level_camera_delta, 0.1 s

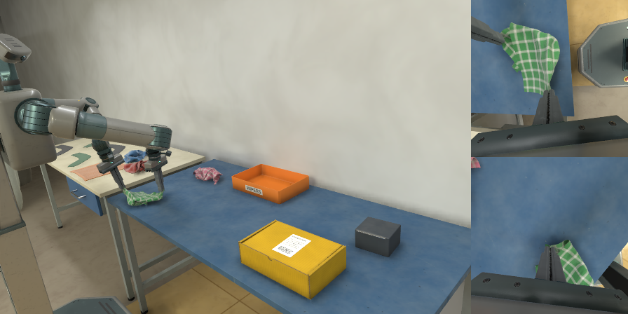R -468 698 1746, 1 100 2, -44 2 -90, 2. L -681 676 1776, 19 98 11, -70 21 -68, 2. Base. Camera 751, -3 31 95, 99 11 0

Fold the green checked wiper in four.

R529460496502504498501 L514459513497494503498 B500500500
